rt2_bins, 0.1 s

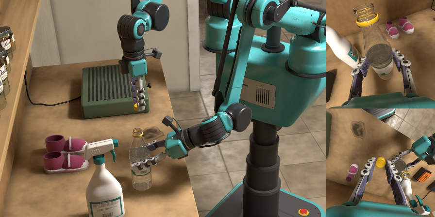R 589 -139 240, -1 0 -100, 51 86 0, 30. L 686 -71 104, 51 -75 -43, -83 -56 0, 60. Camera 1648 863 1110, -65 -55 -53, -62 78 -5

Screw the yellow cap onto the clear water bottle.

0 141 138 132 128 128 146 209 128 128 128 128 128 128 136
